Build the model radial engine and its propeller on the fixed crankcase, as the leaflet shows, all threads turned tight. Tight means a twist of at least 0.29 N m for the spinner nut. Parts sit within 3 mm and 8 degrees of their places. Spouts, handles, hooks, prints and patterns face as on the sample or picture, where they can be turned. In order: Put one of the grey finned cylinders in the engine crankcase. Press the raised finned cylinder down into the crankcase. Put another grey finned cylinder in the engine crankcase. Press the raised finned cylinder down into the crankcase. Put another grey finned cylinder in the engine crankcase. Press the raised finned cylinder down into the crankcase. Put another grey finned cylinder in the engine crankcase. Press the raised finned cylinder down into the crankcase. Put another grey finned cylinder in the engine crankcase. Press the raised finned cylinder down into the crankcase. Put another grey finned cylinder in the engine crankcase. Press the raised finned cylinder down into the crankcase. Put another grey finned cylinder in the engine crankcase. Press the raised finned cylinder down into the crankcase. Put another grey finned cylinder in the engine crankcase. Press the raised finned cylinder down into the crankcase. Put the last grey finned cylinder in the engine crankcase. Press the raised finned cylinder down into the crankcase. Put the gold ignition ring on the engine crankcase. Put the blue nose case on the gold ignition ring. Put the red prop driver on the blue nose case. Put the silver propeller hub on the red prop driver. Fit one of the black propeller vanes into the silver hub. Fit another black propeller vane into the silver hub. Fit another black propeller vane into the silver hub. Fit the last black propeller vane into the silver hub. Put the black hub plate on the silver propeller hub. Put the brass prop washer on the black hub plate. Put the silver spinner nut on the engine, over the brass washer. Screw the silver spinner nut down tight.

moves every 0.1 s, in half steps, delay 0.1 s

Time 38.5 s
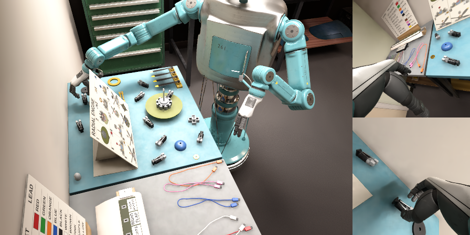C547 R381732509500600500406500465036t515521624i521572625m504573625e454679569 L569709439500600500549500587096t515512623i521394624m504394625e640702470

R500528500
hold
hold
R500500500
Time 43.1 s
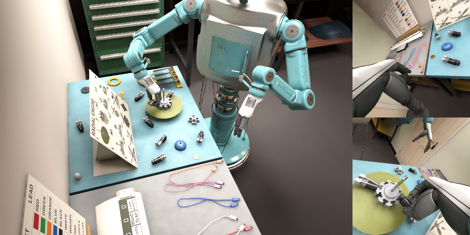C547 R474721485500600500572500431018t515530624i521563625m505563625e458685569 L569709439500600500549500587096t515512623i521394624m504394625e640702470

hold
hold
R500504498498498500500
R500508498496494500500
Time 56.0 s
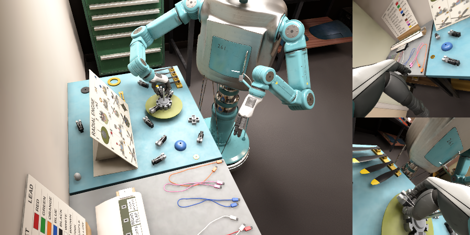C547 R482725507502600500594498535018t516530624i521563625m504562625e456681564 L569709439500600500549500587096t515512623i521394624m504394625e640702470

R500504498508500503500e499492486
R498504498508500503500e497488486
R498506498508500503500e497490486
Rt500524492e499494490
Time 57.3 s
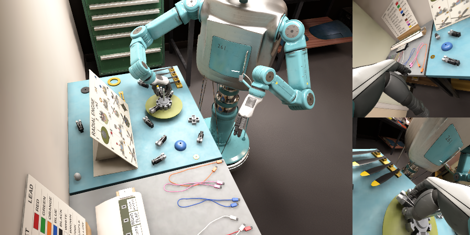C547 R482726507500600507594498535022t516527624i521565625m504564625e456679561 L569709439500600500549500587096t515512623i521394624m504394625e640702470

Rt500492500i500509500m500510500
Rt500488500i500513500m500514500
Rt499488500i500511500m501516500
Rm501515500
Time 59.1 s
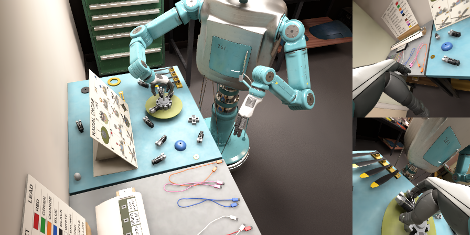C547 R482723507500600508594497535056t515513624i521580625m503588627e455677560 L569709439500600500549500587096t515512623i521394624m504394625e640702470

R520476496490504495500
R531490493487508491500m501496499
R535502493485510489500
R531508495487508491500m500499500
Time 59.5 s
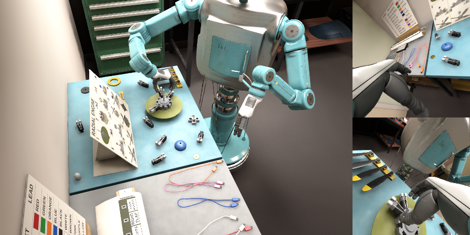C547 R486718506504600501595496532052t515513624i521580625m504581625e454675563 L569709439500600500549500587096t515512623i521394624m504394625e640702470

R522514496491504493500
R512520497
R504522498
R502526500
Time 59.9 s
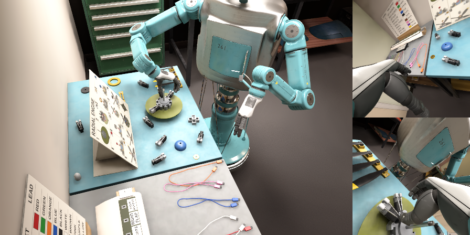C547 R491720505509599494596493529052t515513624i521580625m504580625e454677566 L569709439500600500549500587096t515512623i521394624m504394625e640702470

R502526500
Rt500502500
hold
Rt499502500
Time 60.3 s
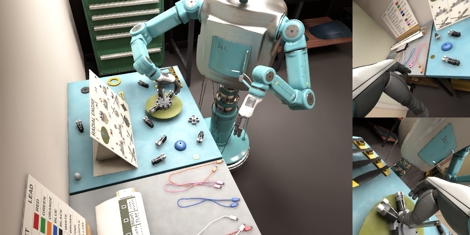C547 R491723505509599493596494529053t516512624i521580625m504580625e455678566 L569709439500600500549500587096t515512623i521394624m504394625e640702470

R500508500500500498500
Rt499502500
hold
R500510500t499503500
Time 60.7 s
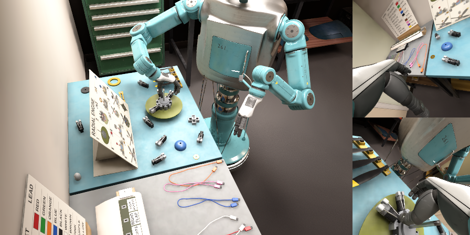C547 R491723505508599493596494528052t516513624i521580625m504580625e455679566 L569709439500600500549500587096t515512623i521394624m504394625e640702470

R500518498
R500522498
R500524500
R500522500t498501500
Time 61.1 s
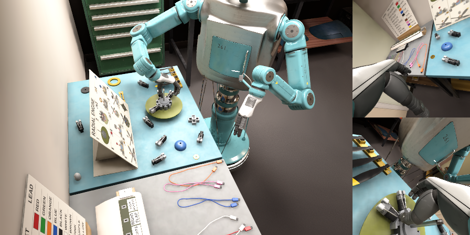C547 R491725504508599493596494528051t516514624i521580625m504580625e455679566 L569709439500600500549500587096t515512623i521394624m504394625e640702470

hold
R502522500t498500501
hold
Rt498499501
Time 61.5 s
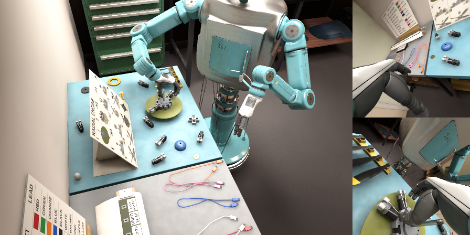C547 R491725504507599492596495528050t516515624i521580625m504580625e455679566 L569709439500600500549500587096t515512623i521394624m504394625e640702470

R500518500 L498496498t500497501i500503501m500503500
R498502502 L498480498t500492501i500508501m500509500
R490486503505500494500t498499501 L496466500t500488501i500511501m500512500
R465472505502508496500t498498500 L484468502500502500500t500488500i500512500m500512500
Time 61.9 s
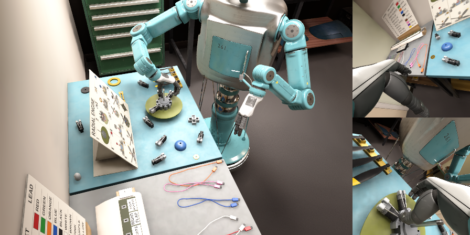C547 R491725504507599493596495528050t515515624i521580625m504580625e455679566 L569707439500600500549500587096t515509624i521398625m504397625e640702469

R439464506502520500500t500499500 L469480507500508500500t500489500i500511500m500512500
R421472509504542502500t501500500 L451502513500526500500t500488500i500511500m500512500
R409480509506560503500 L436520514500546500500t500486500i500511500m500512500
R407486509506570505500 L430530515500564500500t500488500i500511500m500512500
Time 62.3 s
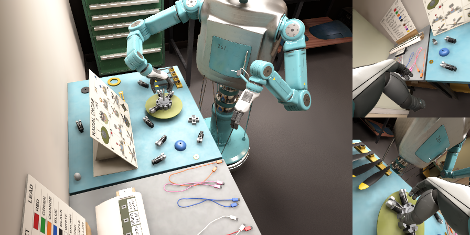C547 R480719506506600494599494512052t514513625i521580625m504580625e452674572 L563703440500600500556500583065t515494624i521413626m504413625e634700467

R407488509506572505500e488462561 L432534516500576500500t500490500i500511500m500510500
R407490509508572503500e491460553 L434538516500580502500t500492499i500506499m500503499
R407492509508570503500e496468546 L434540516500582502500t500501500i500502500m500502500
R407494509506562503500 L434542516502582502500t500499500i500501500m500502500
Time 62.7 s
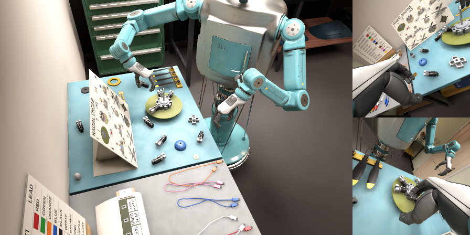C547 R459716508501600497592497461051t515514625i521580625m504580625e450667584 L549710444501600500590499544039t515480624i521426625m504425625e631699465

R411496508504548500500 L436544514502580502500t501489498i500509499m500505499
R429496505502528500500 L441548512500568502500t500498500i500501500m500502500
R451496503 L445550513500554502500t500491499i500506499m500503500
R476498504500502502500 L459544510500532502500t499505501i500496501m500499501
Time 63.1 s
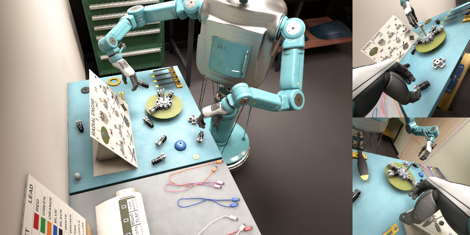C547 R441715509501600500572499431051t515514625i521580625m504580625e449664588 L535720447500600500599500489029t516474623i521431625m504429624e622696462

L477534506500512500500
L492520503
L498508500
hold
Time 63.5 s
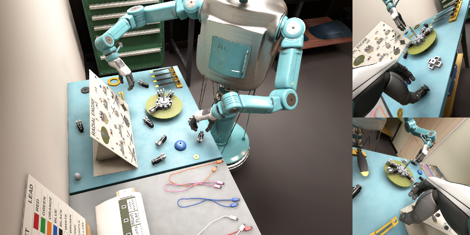C547 R438714510500600500572500430051t515514625i521580625m504580625e449664588 L529727448500600500597500475035t515478624i521428626m504428625e616696463

hold
L500502500
L500514498
L500528498500502500500
L500538498
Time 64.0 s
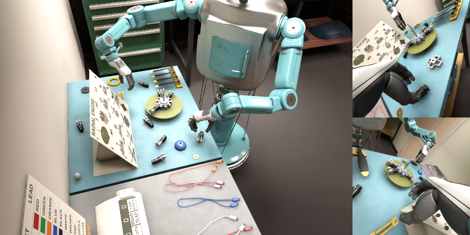C547 R438714510500600500572500430051t515514625i521580625m504580625e449664588 L529728448500600500597500475036t515479624i521428626m504428625e616696464

L500542500
L500536500
L500526500
L500514500
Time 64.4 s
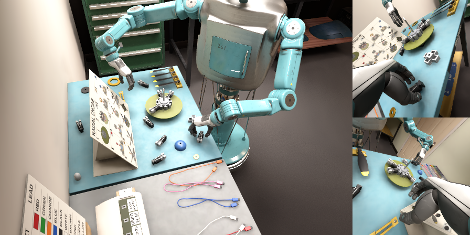C547 R438714510500600500572500430051t515514625i521580625m504580625e449664588 L529736448500600500597500474036t515479624i521428626m504428625e616698465

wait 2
L500500500
hold
Lt500494500i500507500m500505500
hold
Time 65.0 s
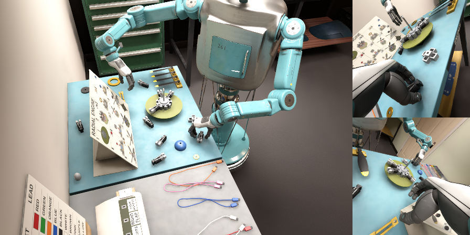C547 R438714510500600500572500430051t515514625i521580625m504580625e449664588 L529738448500600500597500474036t515479624i521428626m504428625e616699466

Li500507500m500505500
Lt500496500i500507500m500505500
Lt500496500i500507500m500505500
Lt500501500i500502499m500505500
